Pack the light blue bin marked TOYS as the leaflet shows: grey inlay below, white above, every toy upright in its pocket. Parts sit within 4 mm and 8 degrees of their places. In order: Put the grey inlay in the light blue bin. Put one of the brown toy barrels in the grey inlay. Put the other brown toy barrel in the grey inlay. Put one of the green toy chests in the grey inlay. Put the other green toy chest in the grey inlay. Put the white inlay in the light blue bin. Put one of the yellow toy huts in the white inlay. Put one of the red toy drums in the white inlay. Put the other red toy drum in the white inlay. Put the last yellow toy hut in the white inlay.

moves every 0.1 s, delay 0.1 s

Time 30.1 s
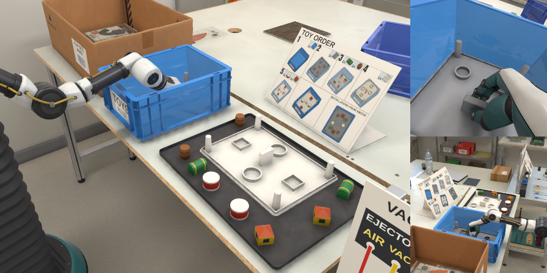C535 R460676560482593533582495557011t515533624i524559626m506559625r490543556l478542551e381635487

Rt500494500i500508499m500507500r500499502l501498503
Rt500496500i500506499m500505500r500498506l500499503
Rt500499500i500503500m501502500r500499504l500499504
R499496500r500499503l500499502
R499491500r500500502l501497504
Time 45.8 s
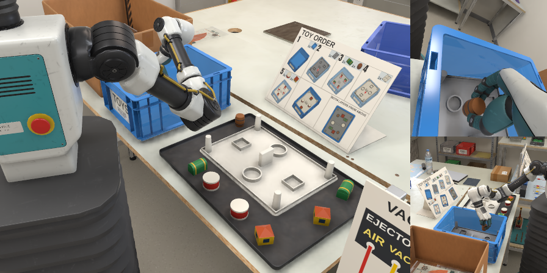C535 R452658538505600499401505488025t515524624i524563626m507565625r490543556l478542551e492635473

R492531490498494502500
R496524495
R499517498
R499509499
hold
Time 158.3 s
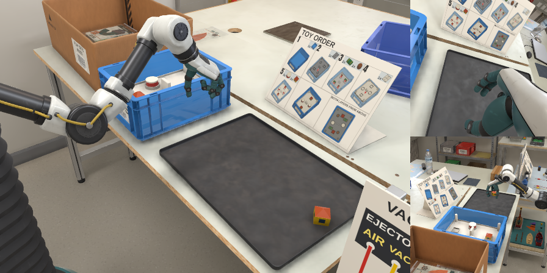C535 R493633492485599508596513526052t515513625i524580626m506581625r490540566l478539560e423624440

hold
hold
R498498500
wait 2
B502498500
B509492500
B518484500
B527475500
B534469500
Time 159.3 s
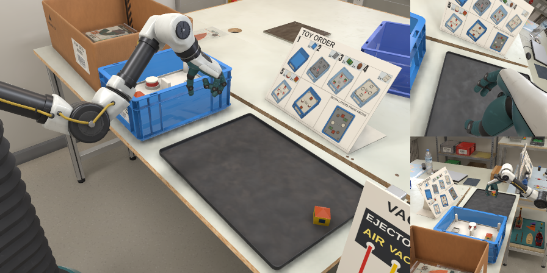C535 R498631493485599508596512526052t515513625i524580626m506581625r490540566l478539560e432624443

B539464500
B542462500
B542462500
B539465500
B534469500
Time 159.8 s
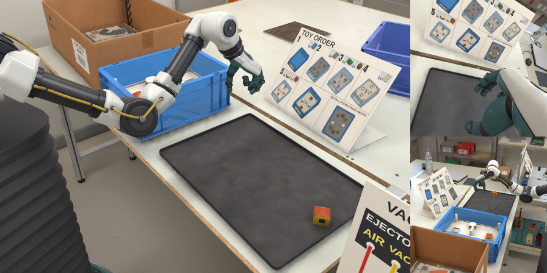C535 R529633501484598507596513526052t515513625i524580626m506581625r490540566l478539560e460624450

B527476499
B518484499
B509492500
hold
hold
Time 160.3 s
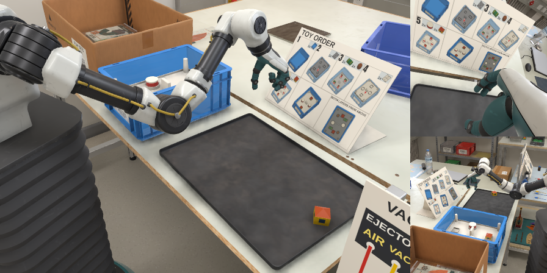C535 R542633504484599508596513526052t515513625i524580626m506581625r490540566l478539560e471625452

hold
hold
hold
hold
hold
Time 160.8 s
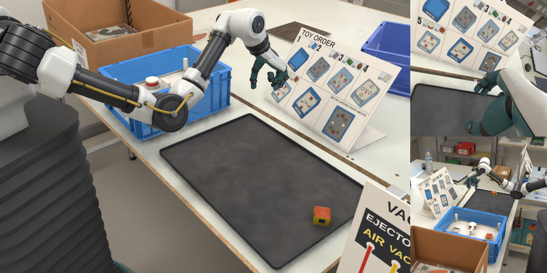C535 R541633504484598507596513526052t515513625i524580626m506581625r490540566l478539560e471624453

hold
hold
hold
R502500494500501499500
R506502487499502498500
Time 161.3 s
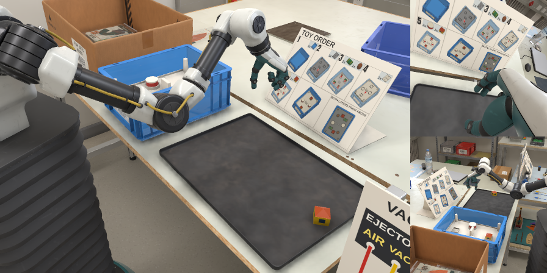C535 R541632504485599508596513526052t515513625i524580626m506581625r490540566l478539560e471624452

R510505478498504497500
R513508470497505496500
R518510460497507494500
R522512452496508493500
R523514448496509493500
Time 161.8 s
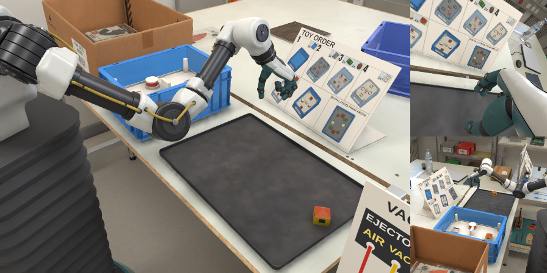C535 R548637490492600504598507517052t515513625i524580626m506581625r490540566l478539560e473626437

R523514448495509493500
R523514448495509494500
R522514448495509495500
R520514447495509497500
R519514446494509498500
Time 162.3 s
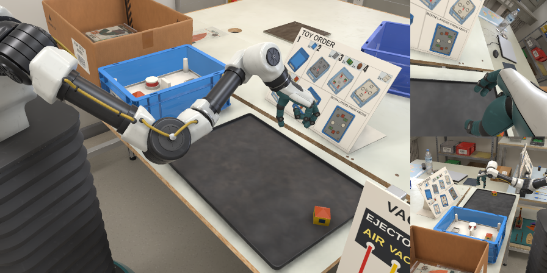C535 R560645464501600497600499502052t515513625i524580626m506581625r490540566l478539560e474622415

R518513446494508499500
R518514445494508500500
R516515446495509501500
R514517446495509501500
R512519449496508501500
